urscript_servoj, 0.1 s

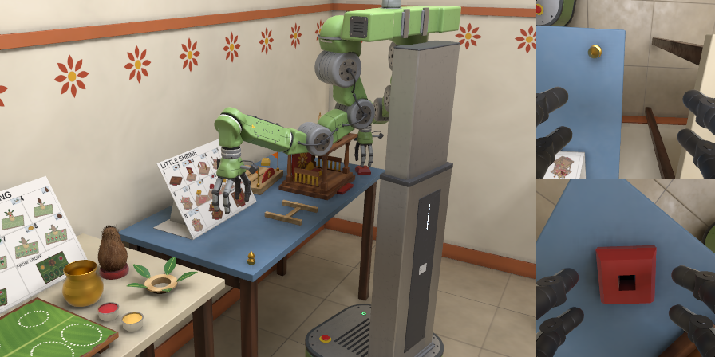R joints 39 13 38 33 149 101 -32, 466 -504 59, 0 0 -100, -79 61 0, 75, tips 19 -45 147, 18 45 147, -18 46 147, -18 -45 146. L joints 74 -26 80 60 61 -149 -88, 183 561 235, 0 0 -100, -27 96 0, 92, tips 19 54 147, 18 -54 147, -18 -54 146, -18 54 147. Torso joints 755. Base. Camera -1039 1594 895, 67 -65 -34, -70 -72 0
servoj([0.6720, 0.2350, 0.6547, 0.5715, 2.5971, 1.7599, -0.5598]) # right
rq_move(104) # right
set_thumb([0.019, -0.045, 0.147]) # right
set_index([0.018, 0.045, 0.147]) # right
set_middle([-0.018, 0.046, 0.147]) # right
set_ring([-0.018, -0.045, 0.146]) # right
servoj([1.2970, -0.4582, 1.3910, 1.0428, 1.0574, -2.5952, -1.5309]) # left
rq_move(69) # left
set_thumb([0.019, 0.054, 0.147]) # left
set_index([0.018, -0.054, 0.147]) # left
set_middle([-0.018, -0.054, 0.146]) # left
set_ring([-0.018, 0.054, 0.147]) # left
set_torso([0.755])
set_base([0.000, 0.000, 0.0000])

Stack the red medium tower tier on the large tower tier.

servoj([0.6751, 0.2635, 0.6024, 0.5571, 2.6196, 1.7091, -0.5403]) # right
rq_move(103) # right
set_ring([-0.018, -0.046, 0.146]) # right
servoj([1.2962, -0.4591, 1.3921, 1.0430, 1.0574, -2.5956, -1.5299]) # left
